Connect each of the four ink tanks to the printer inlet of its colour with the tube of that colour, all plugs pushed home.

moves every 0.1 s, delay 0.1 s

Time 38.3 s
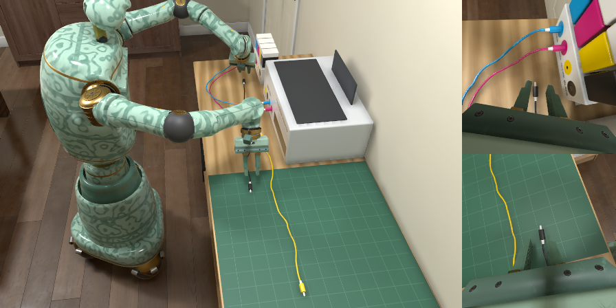C544 R517764492502587451400500495027e463694475 L515763651510587548598500480029e449690658

hold
hold
hold
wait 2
R499499501
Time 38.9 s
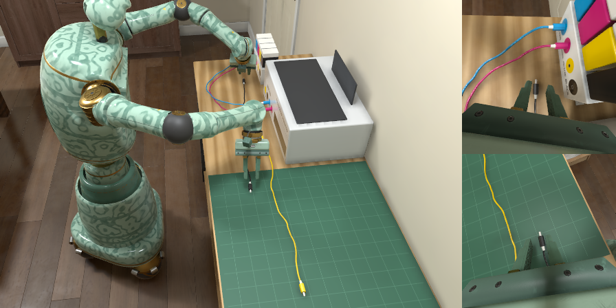C544 R517764490500587450400500500027e462694475 L515764650508587549599500483029e450691656

hold
hold
hold
R498511499500499500500 L498511499
R498523498500498500500 L497522497
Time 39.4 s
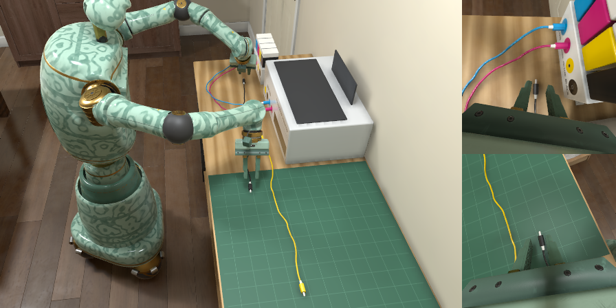C544 R517764490500587450400500499027e462694475 L515764650508587549599500483029e450691656

R498525498 L498525497
R499520499 L499520499
R499513500 L499513500
R499507501 L499507500
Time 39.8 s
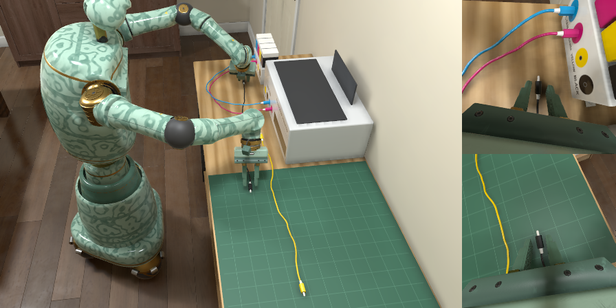C544 R516773490501587450400500498027e463699475 L514773649508587549599500483029e451696655

R500503500
L500500500
R499500500
hold
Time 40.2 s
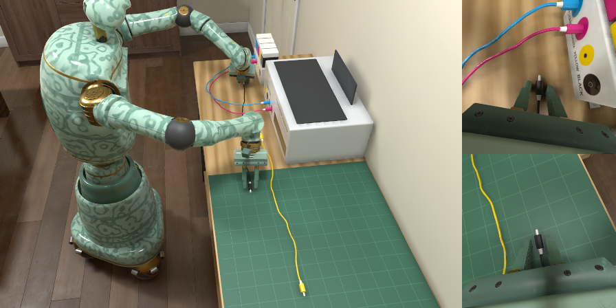C544 R516775490501587450400500498027e463700475 L514775649508587549599500483029e451697655

hold
R499500500500500500473 L500500500500499499471
hold
L500500500500500500500
hold
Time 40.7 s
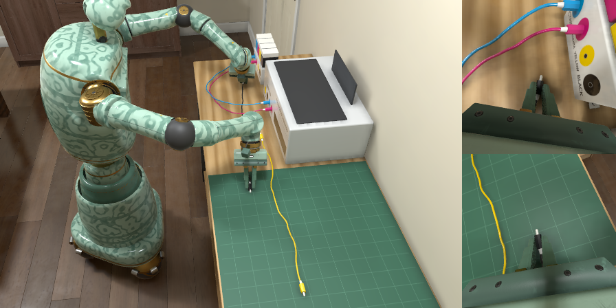C544 R516775490501587450400500498012e463700475 L514775649508587549599500484012e451697655

hold
hold
R500487505500498500500 L500487500500502500500
R501475512500495500500 L500474501500504500500
R502468526499490500500 L500467501500508500500
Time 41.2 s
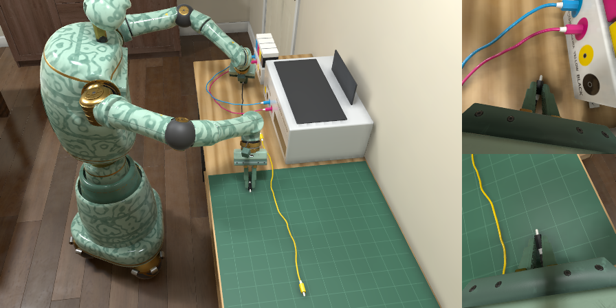C544 R516774491502587450400500496012e463699475 L514773649509587549598500483012e451696656

R503469540499484500500 L500468501500512500500
R504471551499480500500 L501470502499516500500
R504474557500477500500e508487523 L501472502499518500500
R503478561500475500500 L500476501499519500500
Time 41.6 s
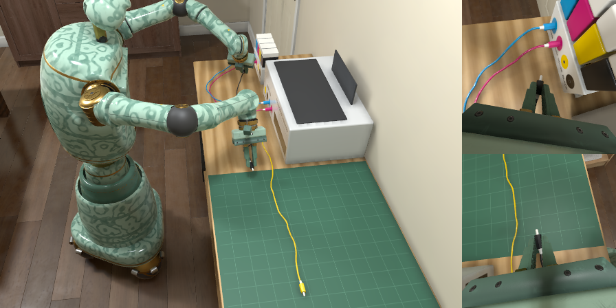C544 R518761506513586451403500475012e465691481 L515760650517587546594500466012e447688662

R502482562500475500500 L499481500500520501500
R502485563501474499500 L499486501500520501500
R501489564501473500500 L499491501499520501500
R501494565501472500500 L499496501499521500500
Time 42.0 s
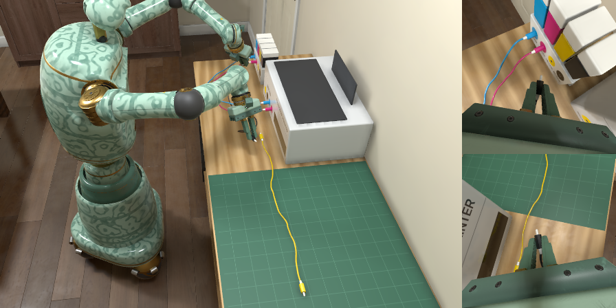C544 R519753533530586459419500441012e469686494 L515751650529587539580500440012e442683671

R502498566501472500500 L500500501500521500500
R503503566501472500500 L501505500500520500500
R504508566501472500500e505514535 L502509499500520500500e493508515
R506511565501473500500 L504512500500520500500
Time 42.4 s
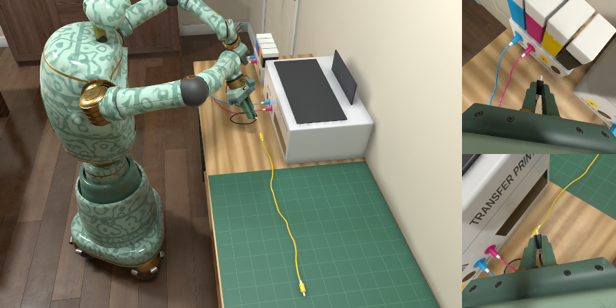C544 R520752561544586475450500414012e471686509 L515751650540588528558500419012e437686679

R507514563501473501500 L506514500500520500500
R509516561501474500500 L507516500500519499500
R510518557501477499500 L508517499500518499500
R510516548501481499500 L509515499501515499500
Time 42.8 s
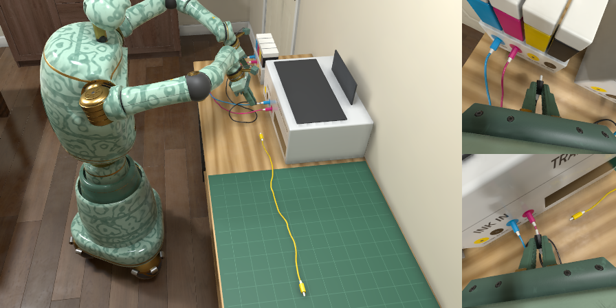C544 R522757589549587493487500401012e472694525 L517757650546587515532499405012e435692684

R509514538500484500500 L508512499500512499500
R507510525500489500500 L506508499500508499500
R504506514501494499500 L503505500500504499500
R502502506501497499500 L501501499500502499500
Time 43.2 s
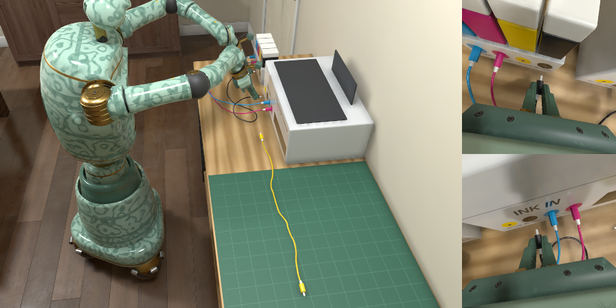C544 R526763606549587505511499401012e470701538 L521763650549587507514500401012e435697685

L500500500
hold
R500500499
L499499499
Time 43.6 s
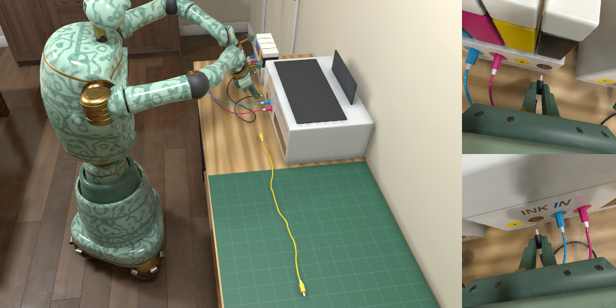C544 R526764608550586507514500401012e470702539 L521764650550586506512499401012e435698686

hold
R500499499
hold
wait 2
R505500499500500501500 L505500500
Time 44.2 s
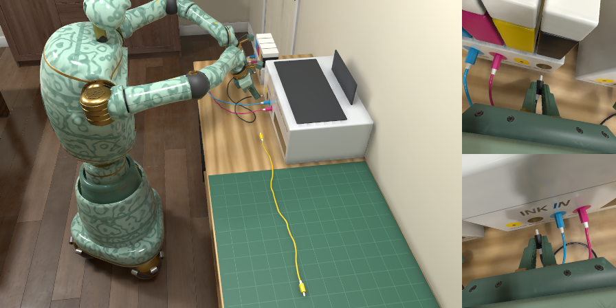C544 R527764608550587507514500401012e470702539 L521764650550586506512499401012e435698686

R511500499500500502500 L510500500
R512500500 L512501500
R511500501 L511500500
R511499502 L510499501
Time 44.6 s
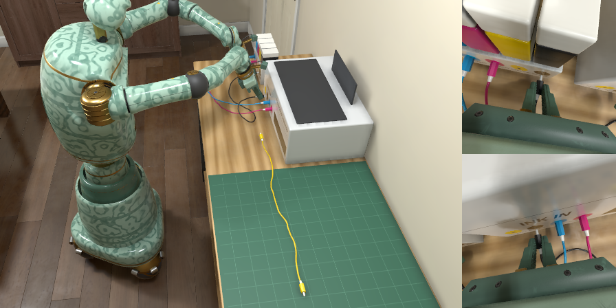C544 R531764608548588507514500401012e469704541 L526764650550587506512499401012e437699683

R511499502 L511499502501500499500
R513499501500500498500 L514499502
R516500502 L516499502500500498500
R518500502 L517499502500500496500
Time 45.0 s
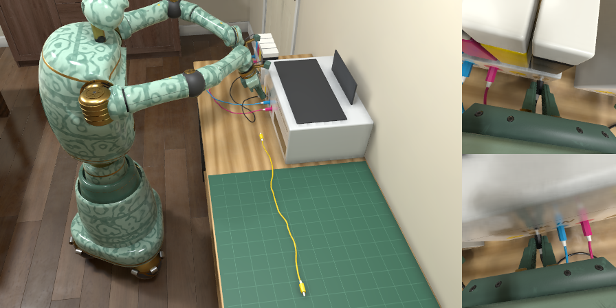C544 R533764608547588506513500401012e467706546 L528764650549587506512500401012e439700680

R518500502501500496500 L518499503
R518500502
L515500502
hold
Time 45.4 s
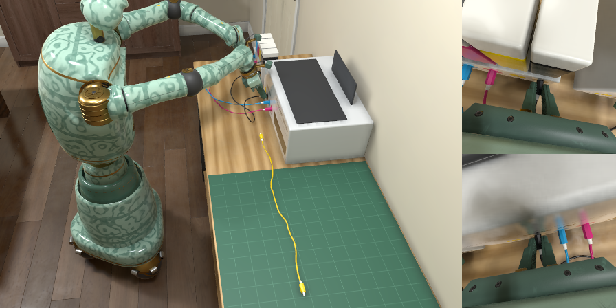C544 R534764608547588506512500401012e465707549 L529764650549587506512500401012e440701679

hold
R510500501501499497500 L510500501500500497500
R506500500 L505500501500500498500
R502500499500499498500 L502500500
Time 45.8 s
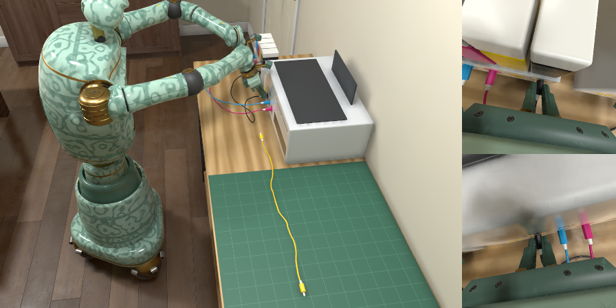C544 R534764608547588506513500401012e466707548 L529764650549587506512500401012e440701680

R500500499 L499500500500500499500
R499500499 L499500499
L499500499
hold
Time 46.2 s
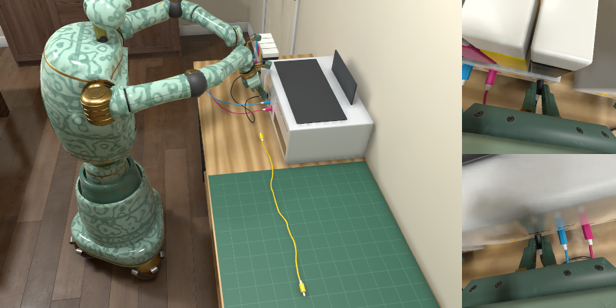C544 R534764608548587506513500401012e468705545 L529764650550586506512500401012e439700681

hold
R499500499500500501520 L499500500500500500520
hold
hold
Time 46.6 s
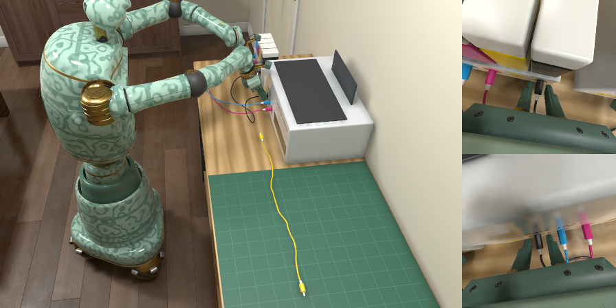C544 R534764608548588507514500401032e468705545 L529764650550586506512500401032e439700681

hold
R496491498 L495492499
R489479495500501500500 L489481497e494486506
R485472486500504500495 L485475496499497500500e493481506
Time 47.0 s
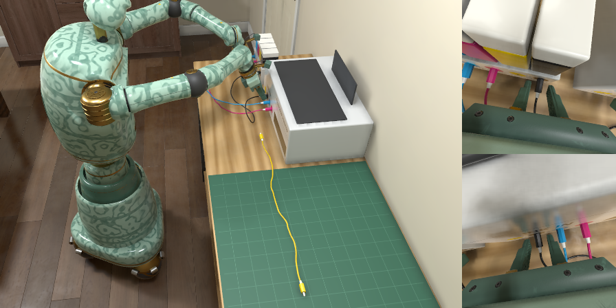C544 R533762608548588506513500401032e468704544 L527762650550586506512500401032e438700682

R484473473500509500500 L487478493499493501503
R487479459501514501500e508479460 L492486491499490502500
R490485446501517502500e507482454 L496492488498487502500
R493489439500519502500e504485454 L497495487498485501500
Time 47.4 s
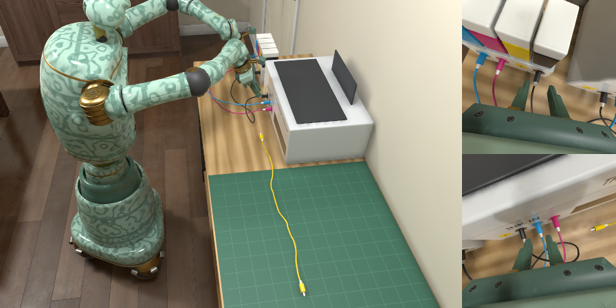C544 R527752594548588500498501400027e471694531 L523754647548587510524499403035e437692682

R494491436500520502500e501486455 L497496487499485501500
R496493436500520501500e499491456 L497497486499485501500
R498495436500519501500e496493456 L498497485498485500500
R499498435500519501500 L497498485498486499500
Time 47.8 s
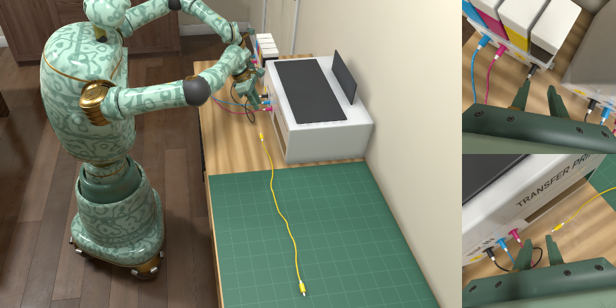C544 R525749568545589488471502404027e472689511 L522753641543588519545497411035e441689675

R501500435499519500500 L497498485499486499500
R502502436499518500500 L497498485500486500500
R503503436499518500500 L498498485500487499500
R503503435499518500500 L497498483499487499500
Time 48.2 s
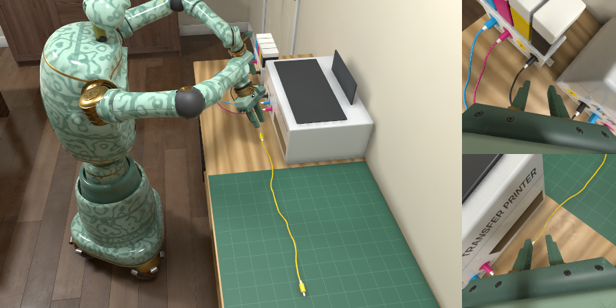C544 R526749540540589476447501416027e469687494 L521753635539588526563496422035e445686667

R504504437499517500500 L497499483499487499500
R505504437499517500500 L497499484500487499500
R506505437499517499500 L497499484500487499500
R505505437499517499500 L496498483500487498500
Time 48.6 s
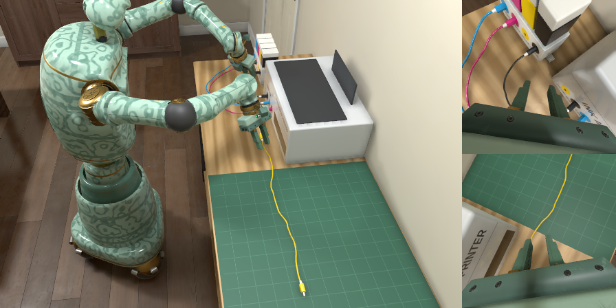C544 R529751513533588466427501432027e464688480 L520752628534588533577494436035e448684658

R505506438499518500500 L496498483501487498500
R505505439499518500500 L497498482501488499500
R506506438498518500500 L497498482500488499500
R506505439498518500500 L496498482500487499500
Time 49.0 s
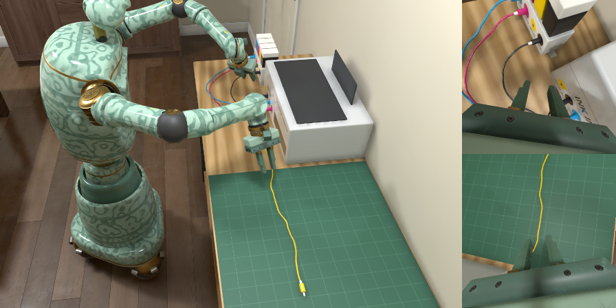C544 R531754486523588458412500453027e459690472 L518752620529587540587493452035e450683647

R505504441499518500500 L496498482500487499500
R504503444499517499500 L496498483500488499500
R503502449499516499500 L496497485500490499500
R502501460499513500500 L497498488501492499500
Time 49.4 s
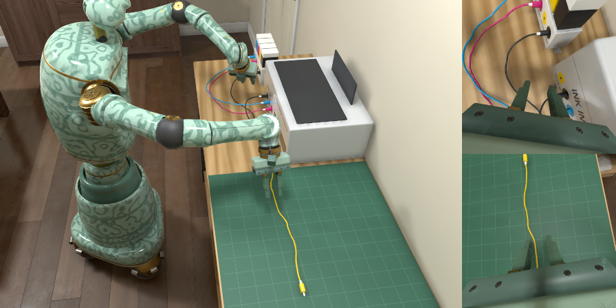C544 R534756461511587452402500478027e459694469 L517751613522587544595492469035e452684636

R502500474499509500500 L498499492501494499500
R501500486499505500500 L499499495
L499499498499499500500
hold
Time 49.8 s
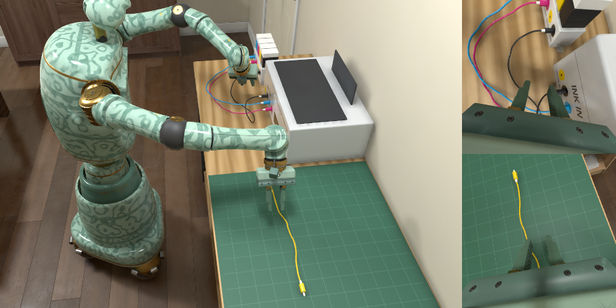C544 R534756450504587450400499490027e460696472 L516751610520586547597491476035e452685630

L499499501500500500500
hold
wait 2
R499499501
hold
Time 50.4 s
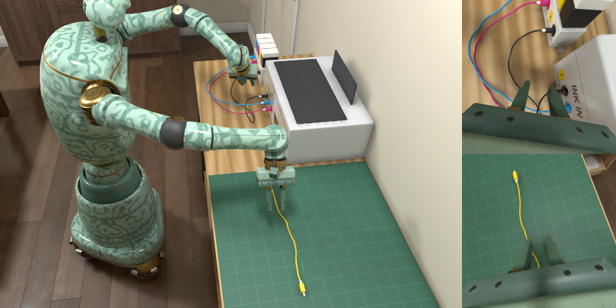C544 R534756451505587450401500490027e461696472 L516751610520586546597491476035e452685631

hold
B500499500
B500494500
B501485500
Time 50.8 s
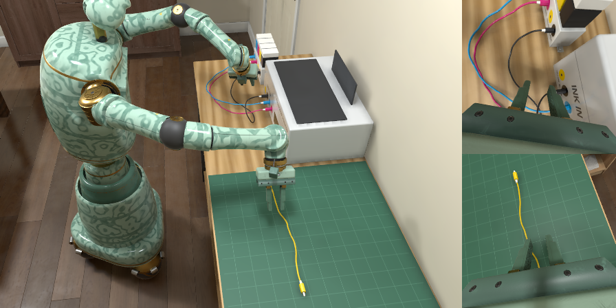C544 R534756451505587450401500490027e460696471 L516751610520586546597491476035e452685630

B503474501
B504463501
B504455501
B505449502
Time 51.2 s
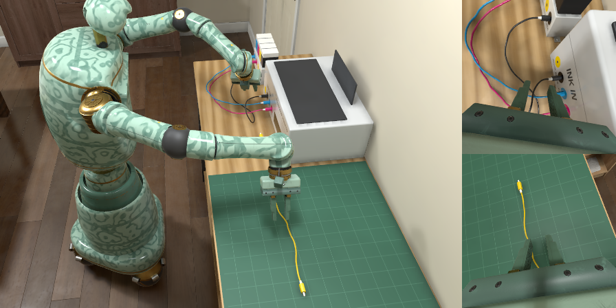C544 R538756439505586450401500490027e463696462 L519751598520586546597491476035e455685621

B505446502
B505444502
B505445502
B505448502
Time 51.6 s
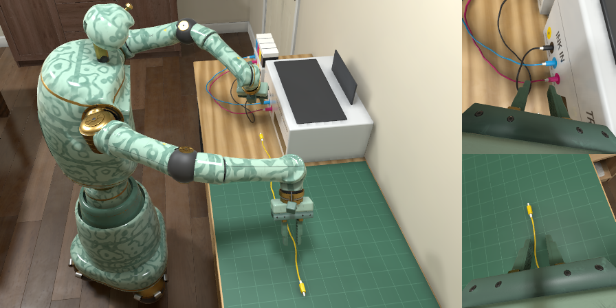C544 R544756417505587450401500489027e469696440 L525751576519586547597491476035e460685599

B504453501
B503461501
B503471501
B502482500
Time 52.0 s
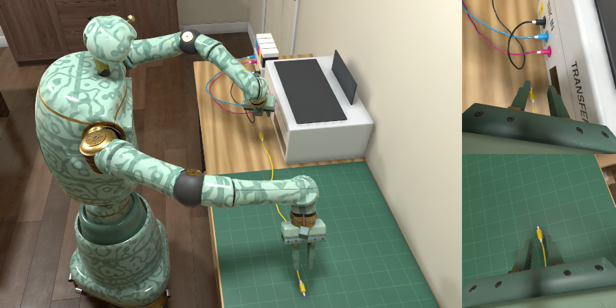C544 R550757399505587450401500489027e475696421 L530751558519586547597491477035e465685580

B501492500
hold
L499499501
hold
